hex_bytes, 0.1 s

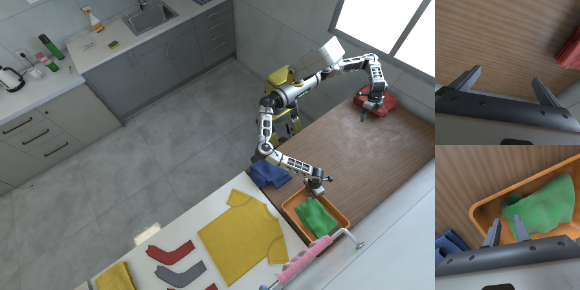R 376 1265 368, 8 98 -19, 40 -20 -89, 29. L 783 1144 810, 15 97 -21, 83 0 56, 109. Base. Camera 1345, -12 86 50, 99 14 0

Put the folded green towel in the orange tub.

8007FE8368057FA80ABC1800800800800800800017800800800
